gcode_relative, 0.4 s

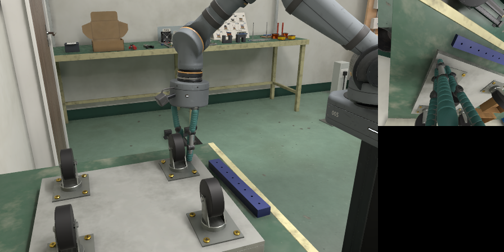R 536 -126 826, 8 6 -99, -92 39 -5, 19. Base. Camera 754 652 1215, -26 -90 -36, -96 29 -2

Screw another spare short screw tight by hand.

G91 G1 X0.5 Y-0.6 Z-0.4 A0.1 B-0.3 C6.2 S0.0
